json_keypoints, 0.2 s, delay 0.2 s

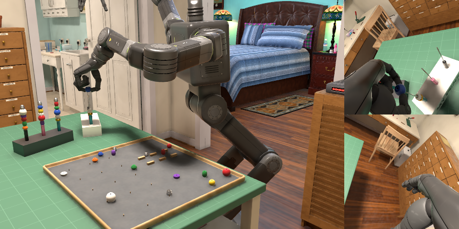R 417 -371 478, 0 0 -100, 100 0 0, 96, tips 15 -12 123, 21 106 124, 4 106 125, -13 107 122, -28 104 102. L 477 111 162, 0 0 -100, -92 38 0, 7, tips 18 -31 106, 18 -62 108, 7 -45 63, -10 -43 56, -22 -42 51. Base. Camera 479 1350 423, -24 -93 -28, -97 26 -1
{"right": {"points": [416.9, -371.0, 598.3, 359.2, -370.7, 478.1, 475.2, -370.7, 478.5], "thumb": [14.9, -12.0, 123.1], "index": [21.1, 105.6, 124.2], "middle": [3.9, 106.3, 125.3], "ring": [-12.5, 106.7, 121.6], "little": [-28.2, 104.4, 102.2]}, "left": {"points": [476.7, 111.0, 282.5, 464.5, 116.5, 162.5, 489.8, 106.0, 162.5], "thumb": [17.9, -31.0, 106.2], "index": [18.2, -62.0, 107.7], "middle": [6.5, -44.8, 62.9], "ring": [-9.8, -43.2, 55.6], "little": [-21.9, -42.0, 50.6]}, "base": [0.0, 0.0, 0.000]}

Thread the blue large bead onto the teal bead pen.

{"right": {"points": [416.9, -370.6, 598.4, 359.2, -370.5, 478.2, 475.2, -370.5, 478.6]}, "left": {"points": [475.6, 111.9, 277.1, 466.7, 116.0, 157.1, 485.2, 108.3, 157.1], "thumb": [17.4, -32.5, 104.8], "index": [19.0, -56.6, 105.5], "middle": [6.5, -44.8, 62.8], "ring": [-10.0, -42.6, 55.8], "little": [-21.4, -41.6, 51.0]}, "base": [-0.2, 0.2, 0.000]}
